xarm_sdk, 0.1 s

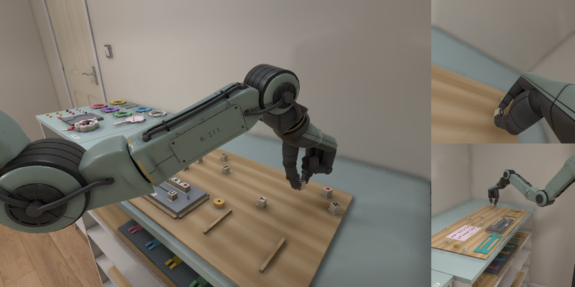R 711 350 933, 5 3 -100, 82 57 6, 4, tips 19 38 148, 21 70 151, 8 53 84, -13 49 74. Base. Camera 558 -117 1220, -9 91 -40, 100 10 -1
arm.set_servo_cartesian([710.7, 349.9, 933.1, 176.5, 0.2, 124.7])
arm.set_gripper_position(30)
arm.move_thumb(19.3, 38.0, 148.5)
arm.move_index(21.4, 69.6, 150.5)
arm.move_middle(8.4, 52.6, 83.7)
arm.move_ring(-13.3, 48.8, 74.0)
base.move(0.0, 0.0, 0.0)

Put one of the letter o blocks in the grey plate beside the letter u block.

arm.set_servo_cartesian([662.5, 346.9, 937.6, 177.8, 0.1, 127.0])
arm.set_gripper_position(4)
arm.move_thumb(19.6, 41.3, 147.6)
arm.move_index(22.1, 66.1, 149.6)
arm.move_middle(8.3, 52.6, 83.5)
arm.move_ring(-13.3, 48.8, 73.9)
